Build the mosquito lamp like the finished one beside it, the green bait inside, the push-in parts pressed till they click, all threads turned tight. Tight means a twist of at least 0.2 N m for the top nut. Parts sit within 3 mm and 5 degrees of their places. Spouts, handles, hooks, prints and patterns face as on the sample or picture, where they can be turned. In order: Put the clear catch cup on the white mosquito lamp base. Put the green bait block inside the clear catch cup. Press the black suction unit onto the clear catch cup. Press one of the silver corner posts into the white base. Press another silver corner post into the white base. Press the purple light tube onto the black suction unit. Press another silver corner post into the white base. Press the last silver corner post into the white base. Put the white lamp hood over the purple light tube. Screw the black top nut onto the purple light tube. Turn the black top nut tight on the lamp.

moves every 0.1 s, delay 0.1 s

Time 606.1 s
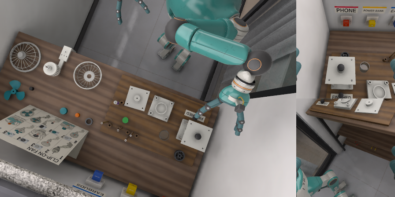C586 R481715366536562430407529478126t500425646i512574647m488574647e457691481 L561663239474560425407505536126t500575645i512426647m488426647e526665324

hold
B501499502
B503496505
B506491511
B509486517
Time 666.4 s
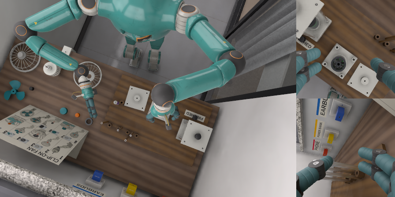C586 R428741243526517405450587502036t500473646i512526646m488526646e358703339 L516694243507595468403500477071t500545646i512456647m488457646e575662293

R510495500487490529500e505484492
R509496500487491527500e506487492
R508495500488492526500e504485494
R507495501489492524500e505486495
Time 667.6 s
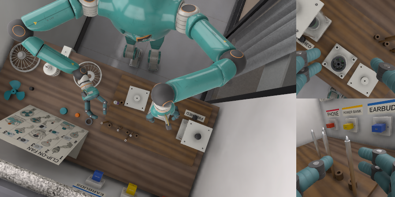C586 R435736245542507410409506458036t500473646i512526647m488526647e363689334 L516694243507595469403500477071t500545646i512456647m488457646e575662293

R501499501497498505500
R500499501498499503500
R500500500
hold
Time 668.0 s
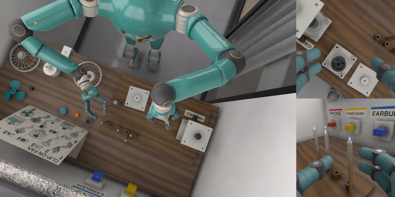C586 R436736245544507410410500456036t500473646i512526647m488526646e363689334 L516694243507595468403500477071t500545646i512456647m488457646e575662293

hold
hold
R502502495t500505500i500495500m500495500e504498494
R503504489
R505504483t500505500
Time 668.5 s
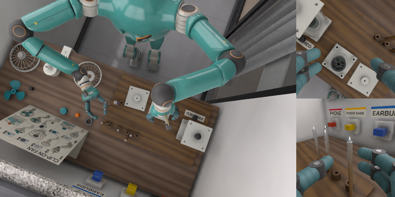C586 R436737244544507410410500456032t500475646i512524647m488524647e363689333 L516693243507595468403500477071t500545646i512456647m488457646e575662293

R505506482t500505500i500495500m500495500
R504504484t500505500i500495500m500495500
R504503488t500505500i500495500m500495500
R502501493t500505500i500495500m500495500
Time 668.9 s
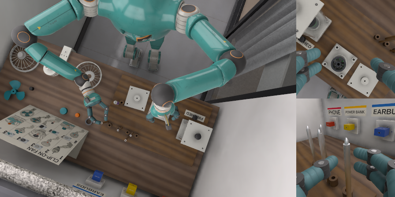C586 R438738237544507410410500456020t500481646i512518647m488518647e367690328 L516694243507595469403500477071t500545646i512456647m488457646e575662293

Rt500505500i500495500m500495500
Rt500505500i500495500m500495500
Rt500505500i500495500m500495500
Rt500505500i500495500m500495500
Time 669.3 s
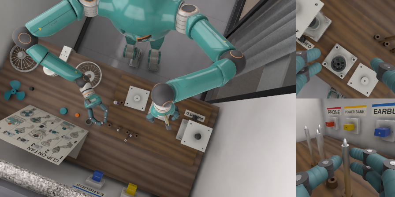C586 R438739235544507410410500456009t500487646i512513647m488513647e368691327 L516694243507595468403500477071t500545646i512456647m488457646e575662293

R500500500t500501500i500498500m500498500
Rt500504498i500497499m500497499
Rt500509496i500494497m500494497
R501499500t500512494i500492496m500492496
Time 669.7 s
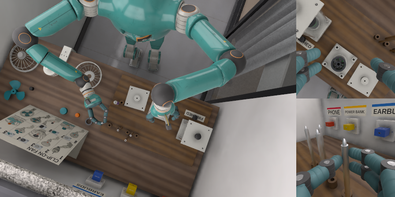C586 R438739235543507410410500456006t500488646i512511647m488511647e368691327 L516694243507595469403500477071t500545646i512456647m488457646e575662293

R503491500
R508483501i500492497m500492497
R524484502500499500500
R541490503500497501500i500491497e521488480
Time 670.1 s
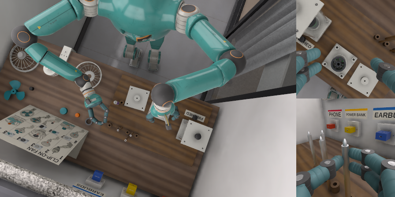C586 R441734236543507410410500456005t500489645i512511646m488511646e368689327 L516694243507595468403500477071t500545646i512456647m488457646e575662293

R552494503500497501500
R554495503500498500500
R555496504501497500500
R555496505500497500500
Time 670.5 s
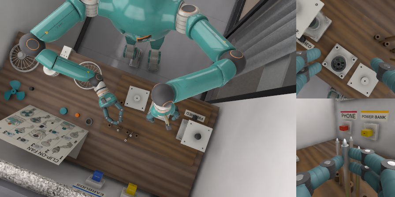C586 R463732237547507412412500453005t500489645i512511647m488511646e379685317 L516694243507595469403500477071t500545646i512456647m488457646e575662293

R555496504500497500500e542496475
R555496504500497500500
R554496504500497500500
R555496505500497500500
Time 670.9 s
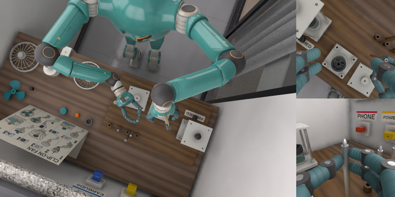C586 R487730239551507415414500448005t500489645i512511647m488511646e396684306 L516694243507595469403500477071t500545646i512456647m488457646e575662293

R555496504500497500500
R554496504500497500500
R552496504500497501500
R548496504
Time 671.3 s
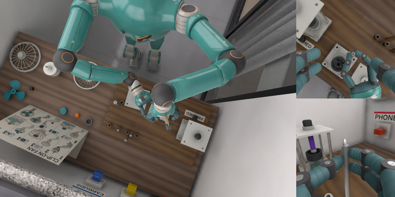C586 R511728240555507417417500445005t500489645i512511647m488511646e415684300 L516694243507595469403500477071t500545646i512456647m488457646e575662293

R536498503500498500500
R523499502
R511499500
R505499500
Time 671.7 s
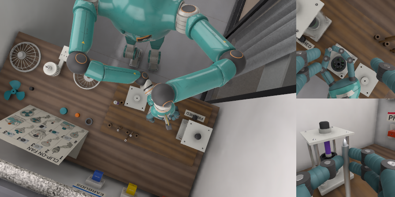C586 R525727241557508418418500443005t500489645i512511647m488511646e428685298 L516694243507595469403500477071t500545646i512456647m488457646e575662293

hold
hold
hold
R496504497
R493507495
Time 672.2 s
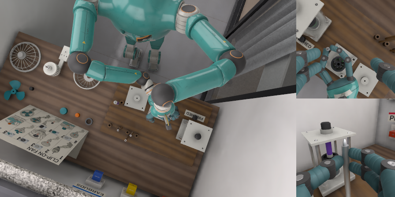C586 R525727241557508418418500443005t500489645i512511647m488511646e429685298 L516694243507595469403500477071t500545646i512456647m488457646e575662293

R495509496
R498508499
R500505500
hold
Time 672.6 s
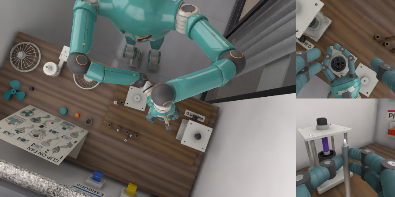C586 R523730240557508418418500443005t500489645i512511647m488511646e428687298 L516694243507595469403500477071t500545646i512456647m488457646e575662293

hold
hold
R500503500t500518491i500484493m500485493
R500508500t500528483i500476487m500476488
R500511500t500532480i500473485m500473486
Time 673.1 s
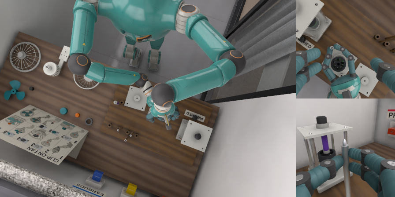C586 R523732240557508418418500443003t500490645i512510646m488510646e428689297 L516694243507595468403500477071t500545646i512456647m488457646e575662293

R501510500m500474486
R501509501
R500510501
R500511500502499500500
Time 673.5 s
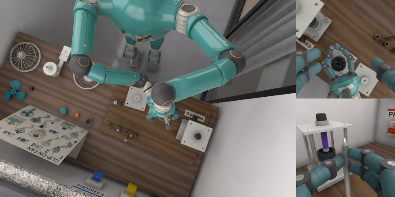C586 R523734240557506418418499443001t500491644i512510646m488510646e429691297 L516693243507595468403500477071t500545646i512456647m488457646e575662293

hold
R501502499t500519487i500483491m500483491
hold
R500500500t500492506i500504504m500503504
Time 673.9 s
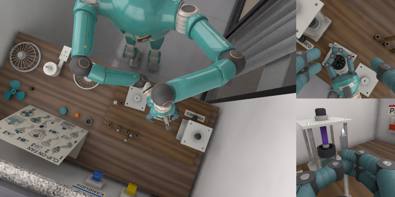C586 R523736240557508418418500442000t500502639i512501642m488501643e428692297 L516694243507595468403500477071t500545646i512456647m488457646e575662293

R500499500i500503504
Rt500500501i500499500m500498499
Rt500516490i500487493m500485492
Rt500526481i500478487m500476486
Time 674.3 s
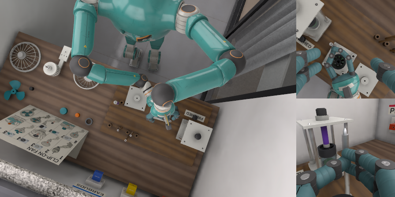C586 R523736240558508419418500442000t500500642i512502644m488503645e428692297 L516694243507595468403500477071t500545646i512456647m488457646e575662293

Rt500521485i500482490m500481489
Rt500514491i500488494m500487493
Rt500510493i500492496m500491495
Rt500498498i500502500m500502499
Rt500480502i500518503m500518502
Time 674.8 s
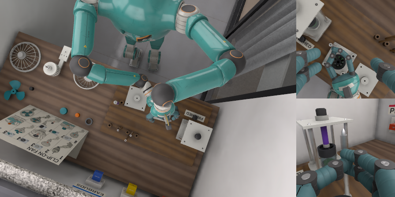C586 R523736240558508419418500442000t500501641i512501644m488501644e428692297 L516694243507595468403500477071t500545646i512456647m488457646e575662293

R500500499t500471504i500524504m500526503
Rt500472505i500526504m500525504
hold
Rt500494500i500507500m500506500
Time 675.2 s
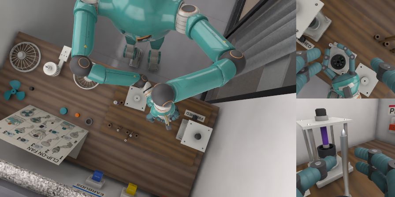C586 R523736240557508418418500442036t500473645i512525647m488526648e428692297 L516694243507595469403500477071t500545646i512456647m488457646e575662293

Rt500499500
Rm500500499
hold
R498500503m500499500
R492498509i500499500
R483496514t500501501m500499500
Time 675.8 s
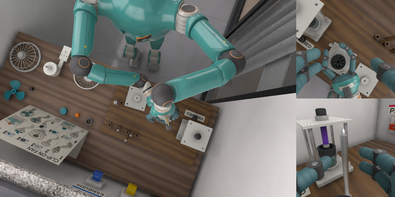C586 R523736241557508418418501442038t500472645i512527647m488527647e427691297 L516694243507595469403500477071t500545646i512456647m488457646e575662293

R469493515500499500500
R457490512
R450488506500499500500t500501500
R448488501499498500500
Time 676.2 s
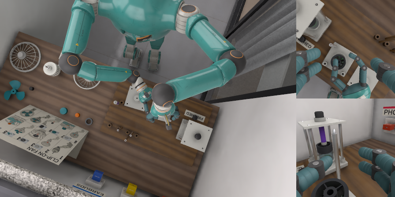C586 R511733246558508419419500442037t500472646i512526647m488527647e416687299 L516694243507595469403500477071t500545646i512456647m488457646e575662293

R447490499499498500500
R446492497500498500500
R446495494500498500500
R447500490500498499500
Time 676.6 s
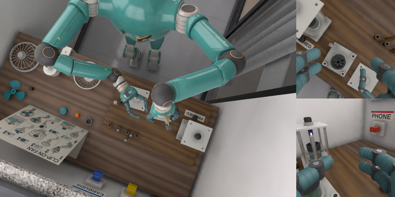C586 R485729246560507421420500439036t500473646i512526647m488527647e388684311 L516694243507595468403500477071t500545646i512456647m488457646e575662293

R449506486500498499500e461511526
R452511481499498500500
R457516478499498500500
R464518479500498500500
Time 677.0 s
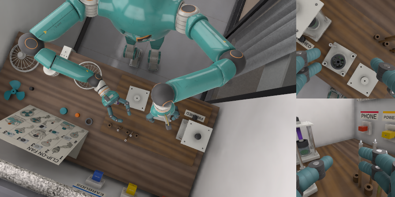C586 R466731241562507422422500437036t500473646i512526647m488527647e376688319 L516694243507595468403500477071t500545646i512456647m488457646e575662293

R475515484
R486510489
R494505494
R498502498
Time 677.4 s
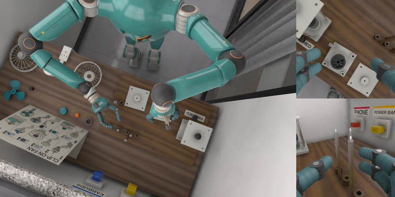C586 R454737234564507423423500436036t500473646i512526647m488527647e370696322 L516694243507595469403500477071t500545646i512456647m488457646e575662293

R499500500
R500500500
hold
hold
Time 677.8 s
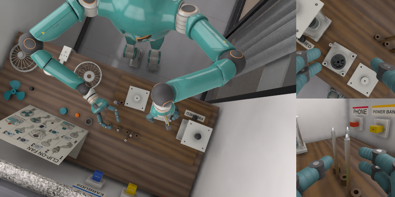C586 R453738233564507423423500436036t500473646i512526647m488527647e370697322 L516694243507595469403500477071t500545646i512456647m488457646e575662293

R506501492t500505500i500494500m500495500
R511502485
R513502482t500505500i500494500m500495500
R511502484t500505500i500494500m500494500
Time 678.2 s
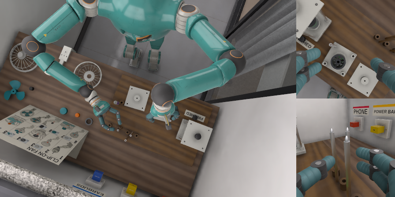C586 R456739229564507423423500436028t500477646i512522647m488523647e373698320 L516694243507595469403500477071t500545646i512456647m488457646e575662293

R507501491t500505500i500494500m500494500
R502500497500500500500t500505500i500494500m500494500e504498497
Rt500505500i500494500m500494500
R500500500t500505500i500494500m500494500
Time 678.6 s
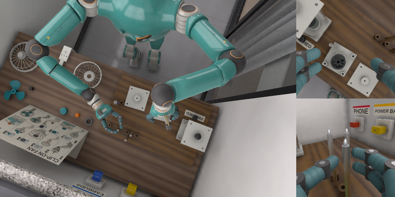C586 R459739226564507423423500436015t500483646i512515647m488516647e376698316 L516693243507595468403500477071t500545646i512456647m488457646e575661293

Rt500505500i500494500m500494500
Rt500505500i500493500m500494500
Rt500503500i500493499m500494500 L500500500
Rt500503499i500497499m500498499
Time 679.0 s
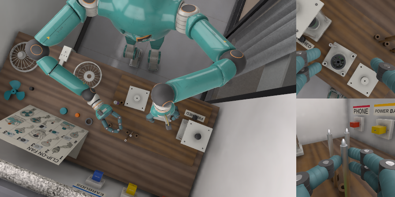C586 R459739226564507423423500436007t500486646i512510648m488511648e376698316 L516694243507595469403500477071t500545646i512456647m488457646e575661293

Rt500507497i500495497m500496498
Rt500512495i500492496m500493496
R500498500t500512494m500492496
R501491501t500512495i500491496m500491496
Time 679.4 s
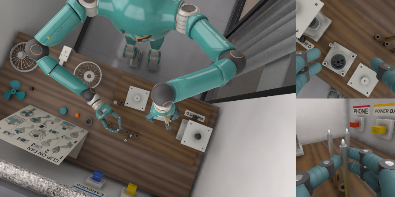C586 R459739226564507423423500436005t500487646i512509647m488510647e376698316 L516694243507595469403500477071t500545646i512456647m488457646e575661293

R503482505i500490496
R511478518
R519479531
R525481538500499500500e504472503 Le500500501
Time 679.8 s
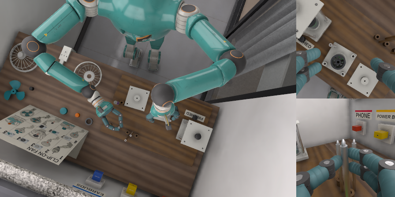C586 R462732231564507423423500436005t500488645i512509647m488510647e376693317 L516694243507595469403500477071t500545646i512456647m488457646e575661293

R528484540
R533487539501499500500
R537489535
R542492532
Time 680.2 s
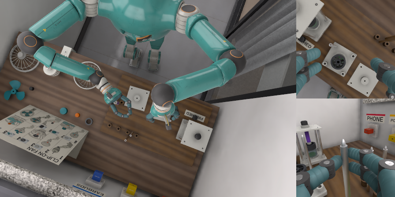C586 R477724249565507424424501435005t500488645i512509647m488510647e381681316 L516694243507595469403500477071t500545646i512456647m488457646e575661293

R544495529
R546498527500499500500e542491478
R547500525
R548500523500499500500
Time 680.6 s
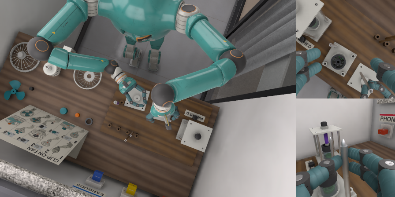C586 R497723261565507425424501434005t500488645i512509647m488510647e398677308 L516694243507595468403500477071t500545646i512456647m488457646e575661293

R549501522
R550501517
R550503511501499499500
R546507498
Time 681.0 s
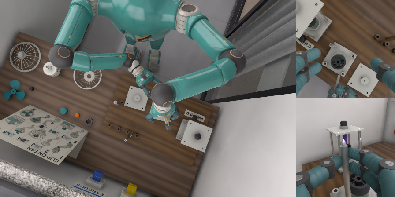C586 R518724268566507425425502434005t500488645i512509647m488510647e419678301 L516694243507595469403500477071t500545646i512456647m488457646e575661293

R540509486
R526508482500499500500
R513505485
R505503491
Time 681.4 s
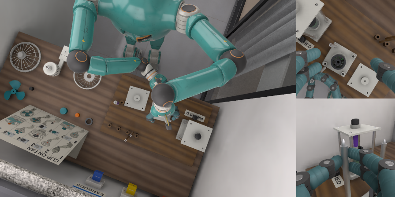C586 R531727262567507426426502433005t500488645i512509647m488510647e430682299 L516694243507595469403500477071t500545646i512456647m488457646e575661293

R502501496
R501501499
hold
hold
hold
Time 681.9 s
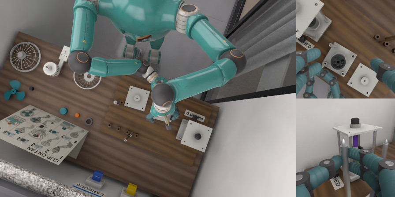C586 R531727261567507426426502433005t500488645i512509647m488510647e430683299 L516694243507595468403500477071t500545646i512456647m488457646e575661293

R500503498
R500506497501500499500
R500508498
R500508499
hold
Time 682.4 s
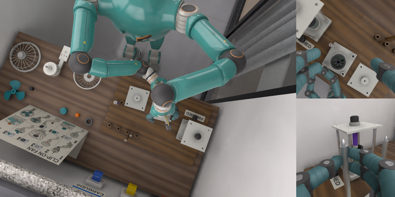C586 R531729260567507426426503433005t500488645i512509647m488510647e430685298 L516694243507595469403500477071t500545646i512456647m488457646e575661293

R500502500
hold
hold
R500503500t500519490i500484492m500485493
R500508500t500530482i500475487m500476488
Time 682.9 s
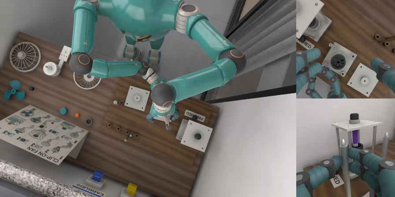C586 R531731260567507426426503433005t500488645i512509647m488510647e431687298 L516694243507595468403500477071t500545646i512456647m488457646e575661293

R500510500t500533478i500473484m500473485
R500509500t500532479
R500509501i500473484
R500510501t500531480
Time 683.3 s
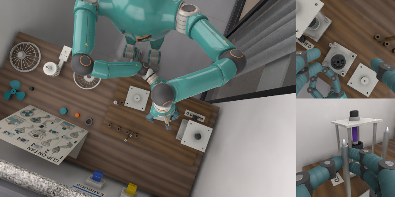C586 R531734260567506426426503433003t500489644i512509647m488510646e431689297 L516694243507595468403500477071t500545646i512456647m488457646e575661293

R500510501
R500510501
hold
hold
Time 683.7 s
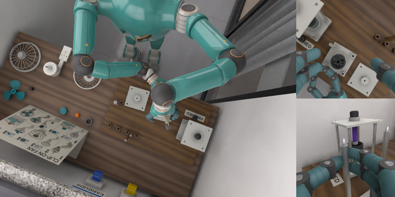C586 R531734260567506426426503433003t500489644i512509647m488510646e431690297 L516694243507595468403500477071t500545646i512456647m488457646e575661293

R500506501t500517492i500485494m500485494
R499502501t500499500i500499500m500499500
Rt500499500i500501500m500501500
R499502502t500498500i500503500m500503500
R493500507t500498499i500504499m500504499
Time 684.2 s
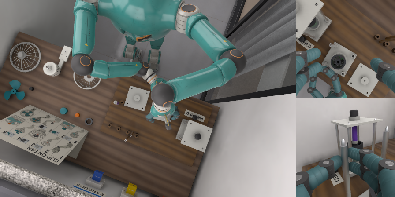C586 R531734260567507426426503433007t500486645i512510647m488511647e431689297 L516694243507595469403500477071t500545646i512456647m488457646e575661293

R485498512t500493499i500510499m500508499
R471496513501500502500t500483500i500517499m500516500
R459496512503500503500t500485501i500517500m500516501
R451496507504501504500i500511500m500511500
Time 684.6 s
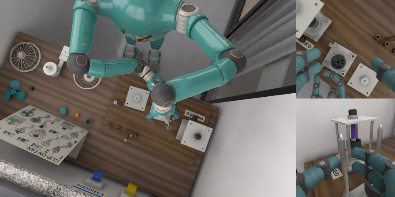C586 R522733265567510426426503433028t500476645i512522646m488522646e421685299 L516694243507595468403500477071t500545646i512456647m488457646e575661293

R448497503505501505500
R447497501505500505500t500498500m500502500
R447498501505500505500
R447498501505500505500
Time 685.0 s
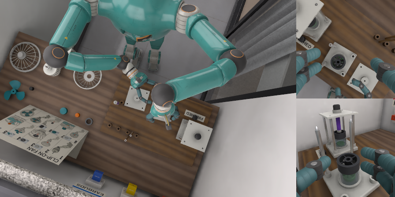C586 R503732266565518427425503434042t500470645i512530647m488529646e405678304 L516694243507595468403500477071t500545646i512456647m488457646e575661293

R447498500505501505500
R447497500505501505500
R447497501505501505500
R447498501505500505500
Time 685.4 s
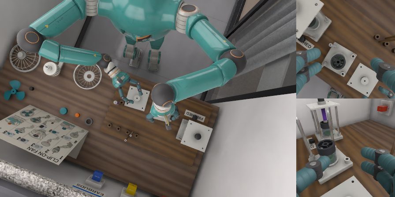C586 R480732267563528428424502435044t500469645i512530647m488530647e383672319 L516694243507595468403500477071t500545646i512456647m488457646e575661293

R448501500505500506500
R450510500506501506500
R456520500507501506500
R468532500507501506500
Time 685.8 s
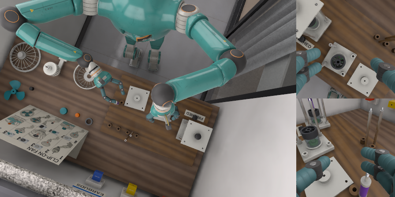C586 R455734268560540430424501435044t500469645i512530647m488530647e365671341 L516694243507595468403500477071t500545646i512456647m488457646e575661293

R482538500505500506500
R492533500504500505500
R498522499
R500511500501501501500
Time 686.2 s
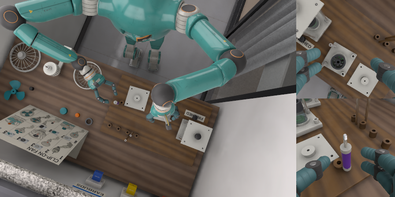C586 R448748268556549433424500435044t500469645i512530647m488530647e365675338 L516694243507595469403500477071t500545646i512456647m488457646e575661293

R500505500
hold
hold
hold
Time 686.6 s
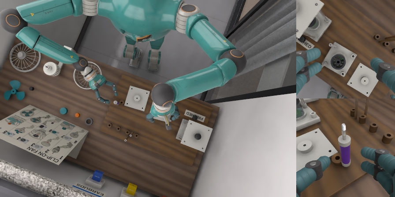C586 R448750268556550433423500436044t500469645i512530647m488530647e366675337 L516694243507595468403500477071t500545646i512456647m488457646e575661293

R506504494t500505500i500495500m500495500
R511508488
R514509486i500495500m500495500
R512507487t500505500i500495500m500495500
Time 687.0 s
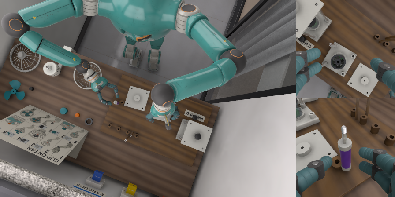C586 R451753264556550433423500436035t500473645i512525647m488526647e369677331 L516694243507595469403500477071t500545646i512456647m488457646e575661293

R507504493t500505500i500495500m500495500
R502501498i500495500m500495500
R500500500t500505500i500495500m500495500
Rt500504500i500495500m500495500
